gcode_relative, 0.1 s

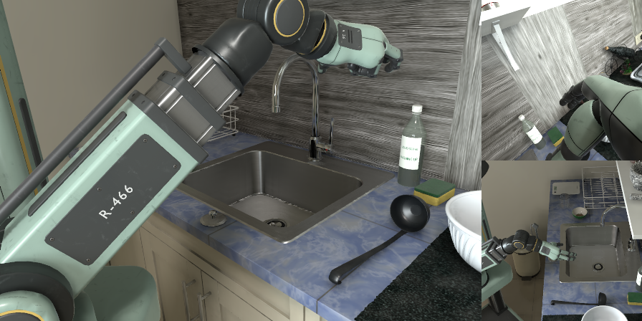R 501 324 551, 18 83 -54, 98 -17 6, 93, tips 15 -8 124, 24 98 126, 6 102 125, -10 40 66. Camera 340 -344 637, -6 93 -35, 100 5 -6

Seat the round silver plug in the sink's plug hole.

G91 G1 X-11.2 Y14.1 Z-17.9 A-2.1 B0.1 C0.5 S75.4
M100 (thumb) 0.1 4.1 -0.3
M100 (index) 0.0 -4.4 0.3
M100 (middle) 0.0 -3.0 0.0
